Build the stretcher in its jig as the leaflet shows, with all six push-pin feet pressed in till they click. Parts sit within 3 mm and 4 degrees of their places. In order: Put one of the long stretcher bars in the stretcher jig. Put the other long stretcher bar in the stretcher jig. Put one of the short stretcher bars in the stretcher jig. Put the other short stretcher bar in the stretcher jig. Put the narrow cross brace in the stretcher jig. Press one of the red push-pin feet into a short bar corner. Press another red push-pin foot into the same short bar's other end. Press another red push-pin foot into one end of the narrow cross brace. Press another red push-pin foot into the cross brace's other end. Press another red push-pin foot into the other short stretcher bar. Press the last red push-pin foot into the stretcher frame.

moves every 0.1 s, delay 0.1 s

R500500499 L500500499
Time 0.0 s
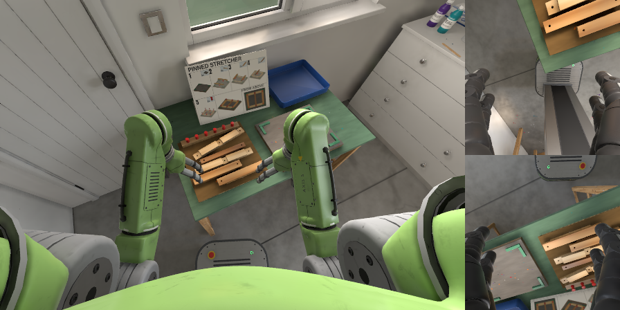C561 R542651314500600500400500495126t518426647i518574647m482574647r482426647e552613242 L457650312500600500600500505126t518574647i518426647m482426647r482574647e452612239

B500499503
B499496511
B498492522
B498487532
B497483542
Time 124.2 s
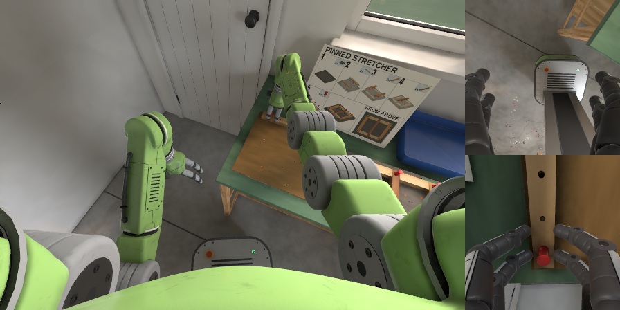C561 R550676399500600500459500409027t519479647i518522647m482522646r482478647e550601322 L457650311500600500600500505126t518574647i518426647m482426647r482574647e452614238

R500499498
hold
hold
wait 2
R499498498
hold
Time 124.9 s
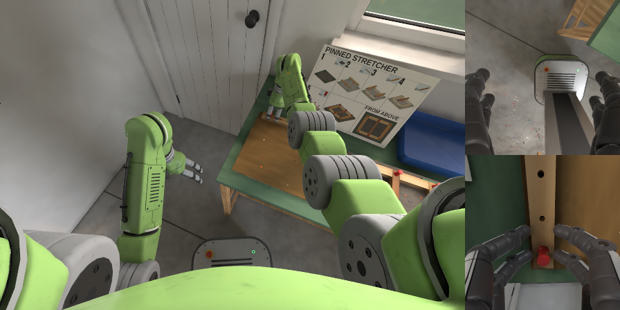C561 R549676399499600500459500409027t519479647i518522647m482522646r482478647e550602322 L457650311500600500600500505126t518574647i518426647m482426647r482574647e452614238

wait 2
Rm500490499r500510499
hold
Rm500490499r500510499
Rm500490498r500511498
Rm500490498r500511498
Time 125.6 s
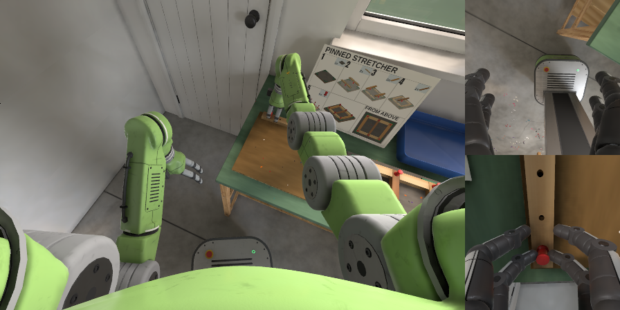C561 R549676399499600500459500409027t519479647i518522647m482513646r482487646e550602322 L457650311500600500600500505126t518574647i518426647m482426647r482574647e452614239

Rm500490498r500512497
Rm500489497
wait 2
R500488498
R501475497
R507468491
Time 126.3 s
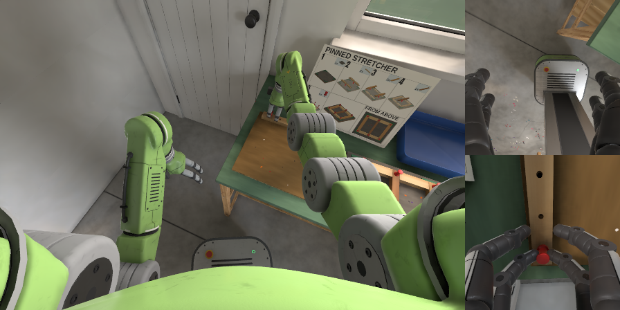C562 R549670398499600500459500409027t519479647i518522647m482512647r482488648e550602321 L457650311500600500600500505126t518574647i518426647m482426647r482574647e452614238

R513470480
R521479467
R527489459
R530496455
R531498454
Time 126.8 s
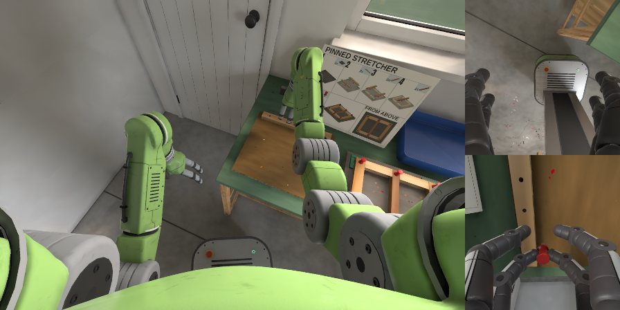C561 R561661381499600501459501409027t519479647i518521647m482512647r482488648e555615305 L457650311500600500600500505126t518574647i518426647m482426647r482574647e452614239

R531500454
R531500454
R531500454
R531500454499500499500
R531500454
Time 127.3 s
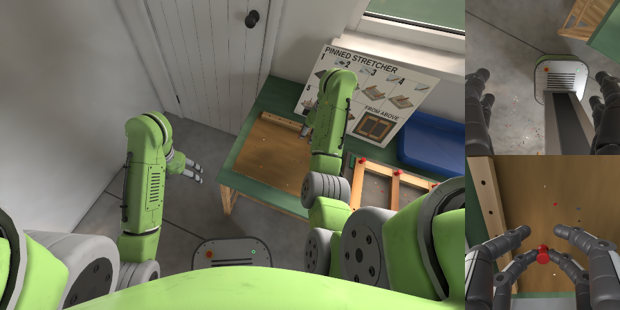C561 R578661356500600502459501409027t519479647i518521647m482512647r482488648e560622284 L457650311500600500600500505126t518574647i518426647m482426647r482574647e452614239

R531500454
R531500454
R532501453
R532500453
R531500454
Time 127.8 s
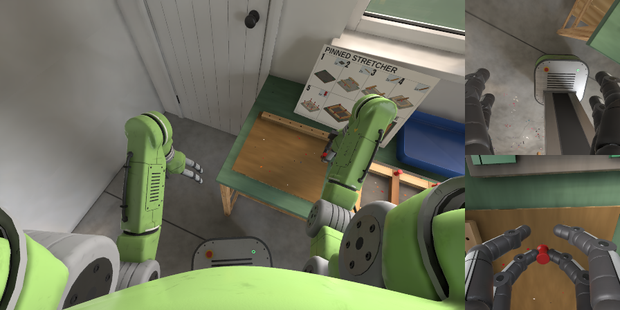C561 R596661331500600501459501409027t519479647i518521647m482512647r482488648e561623267 L457650311500600500600500505126t518574647i518426647m482426647r482574647e452614239

R530500454
R530500453
R529500452
R526500450
R518501449
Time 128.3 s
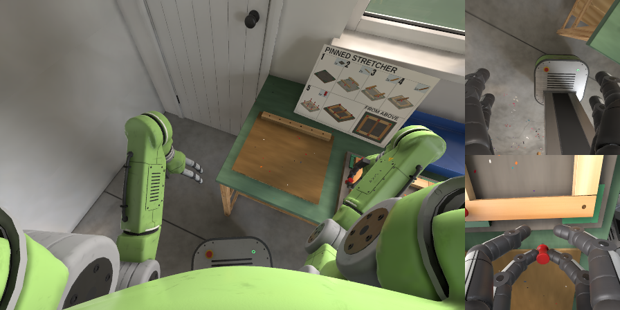C561 R612661303500600501459501409027t519479647i518521647m482512647r482488648e558622255 L457650312500600500600500505126t518574647i518426647m482426647r482574647e452614239

R510502451
R503509463e483497485
R497516478e486501490
R497512490e492503495
R499505497
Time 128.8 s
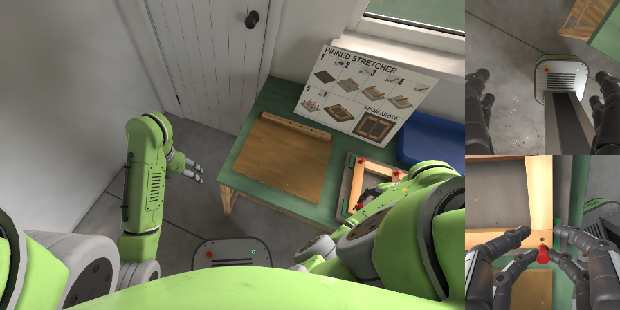C561 R613666290500600501459501409027t519479647i518521647m482512647r482488648e551622249 L457651312500600500600500505126t518574647i518426647m482426647r482574647e452614240

hold
hold
hold
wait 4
R501502501
R502503502499500500500
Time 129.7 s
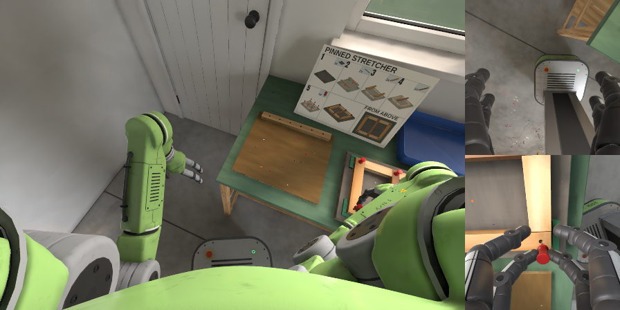C561 R613667290500600500459500409027t519479647i518521647m482512647r482488648e551623249 L457650312500600500600500505126t518574647i518426647m482426647r482574647e452614239

R502504501
R500504500
R499505500
R500504500
R500503499
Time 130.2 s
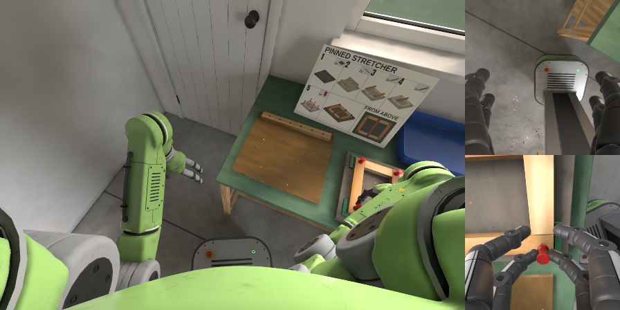C561 R614669290500600499459499409027t519479647i518521647m482512647r482488648e552624249 L457650312500600500600500505126t518574647i518426647m482426647r482574647e452614239

hold
hold
R500505500
R500509500
R499510499
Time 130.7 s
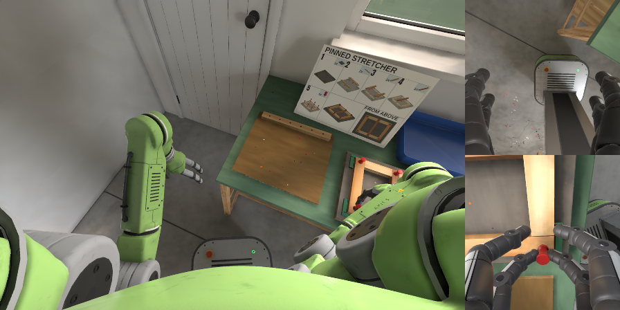C561 R614670290500600500459500409027t519479647i518521647m482512647r482488648e552624249 L457651312500600500600500505126t518574647i518426647m482426647r482574647e452614240

R499510499
R500510499
R500511499500500500500
R500511499
R500510499
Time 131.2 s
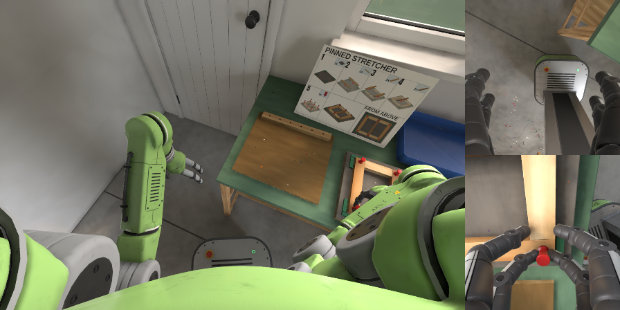C561 R615673291500600500459500409027t519479647i518521647m482513647r482489647e552626249 L457651312500600500600500505126t518574647i518426647m482426647r482574647e452614240

hold
hold
R500507499
R500504499
R500501499
R500499499
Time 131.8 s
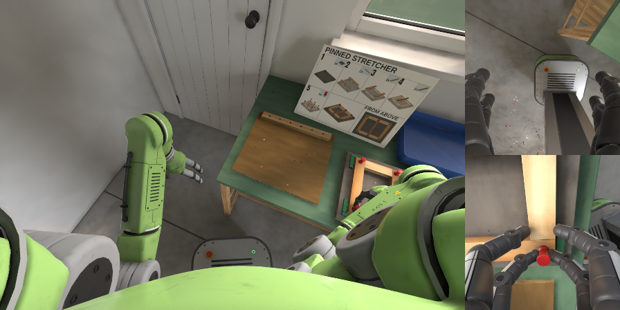C561 R614673290499600500459500409027t519479647i518521647m482513647r482489647e551625249 L457650312500600500600500505126t518574647i518426647m482426647r482574647e452614240

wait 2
Rm500492497r500508497
Rm500497499r500503499
Rm500501500r500499500
Rt500498500i500502500m500501500r500499500
Rt500497500i500503500m500502500r500498500
Rt500497500i500504500m500502500r500498500
Rt500494500i500506500m500507500r500493500
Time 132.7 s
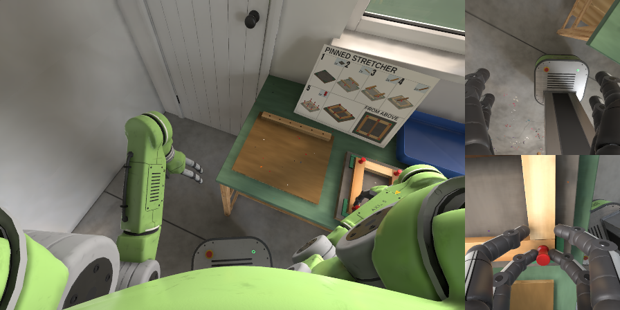C561 R614673290500600500459500409031t519476647i518523647m482515647r482487647e551625249 L457650312500600500600500505126t518574647i518426647m482426647r482574647e452614239

Rt500490500i500510500m500519499r500480499
Rt500486500i500514500m500525499r500471498
Rt500485500i500516500m500523499r500468497
Rt500491500i500510500m500512499r500485499
Rt500497500i500504500m500504500r500498501
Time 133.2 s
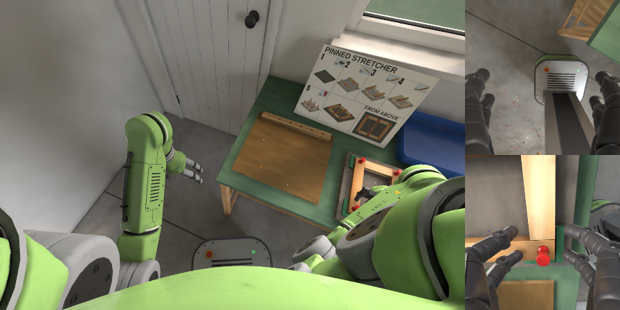C561 R614673290500600500459500409065t519459647i518540647m482540647r482456646e551625249 L457650312500600500600500505126t518574647i518426647m482426647r482574647e452614239

Rt500501500i500499500r500505501
Ri500499500m500499500
hold
hold
R500497500
R500488500
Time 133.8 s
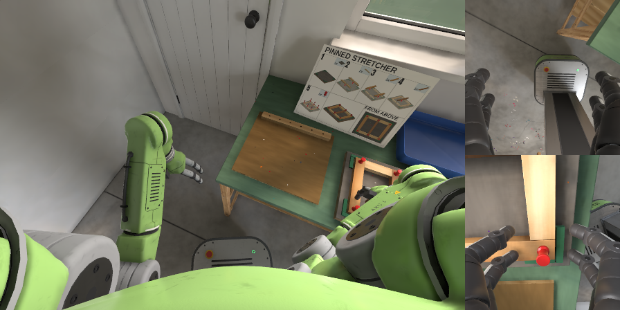C561 R614673290500600500459500409067t519459647i518541647m482541646r482459646e551625249 L457650312500600500600500505126t518574647i518426647m482426647r482574647e452614239

R500478500
R502469501
R506465503
R514466509
R522469514
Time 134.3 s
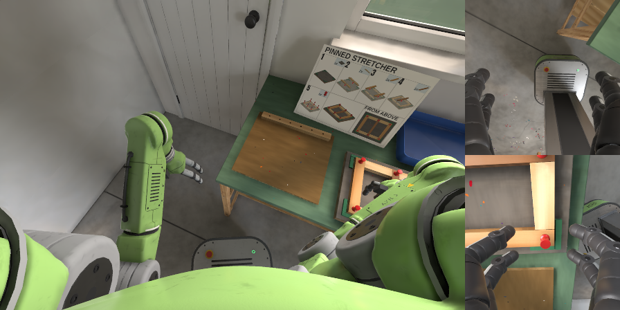C561 R616658292500600500459500409067t519459647i518541647m482541646r482459646e556617252 L457650312500600500600500505126t518574647i518426647m482426647r482574647e452614240

R526471516
R526473516
R522478514
R517482510
R509489505
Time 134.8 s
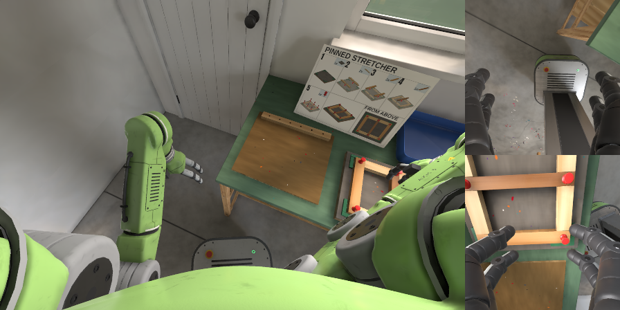C561 R629644300499600499459499409067t519459647i518541647m482541646r482459646e569606261 L457650311500600500600500505126t518574647i518426647m482426647r482574647e451614239

R502496501
hold
hold
hold
hold
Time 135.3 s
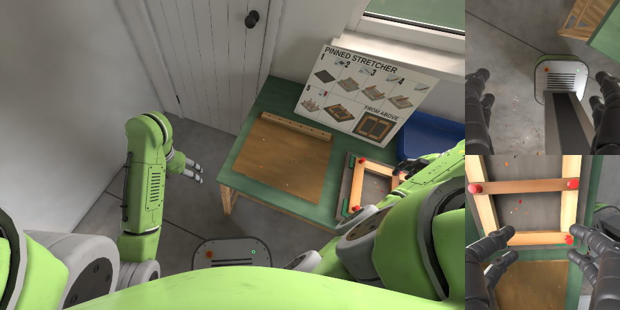C561 R631643301500600500459500409067t519459647i518541647m482541646r482459646e570606261 L457650312500600500600500505126t518574647i518426647m482426647r482574647e452614239

hold
hold
hold
hold
hold
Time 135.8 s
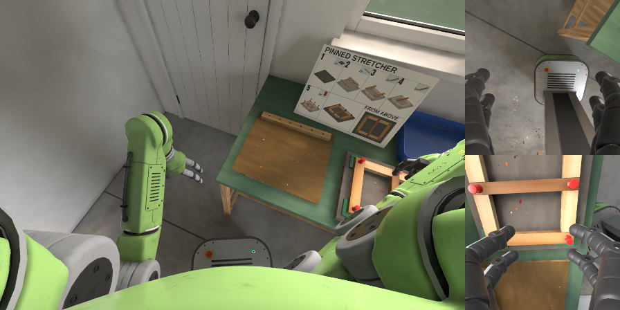C561 R631643301500600500459500409067t519459647i518541647m482541646r482459646e570606261 L457650312500600500600500505126t518574647i518426647m482426647r482574647e452614239

hold
hold
hold
hold
hold
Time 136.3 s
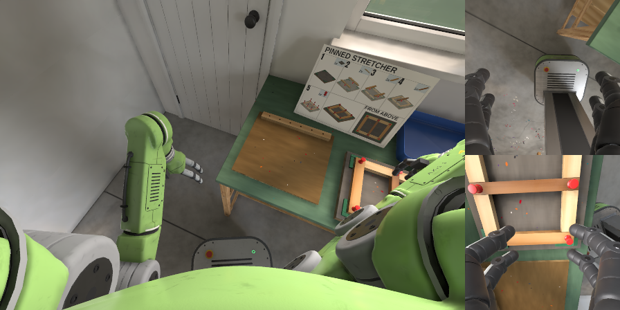C561 R631643301500600500459500409067t519459647i518541647m482541646r482459646e570606261 L457650312500600500600500505126t518574647i518426647m482426647r482574647e452614239

done
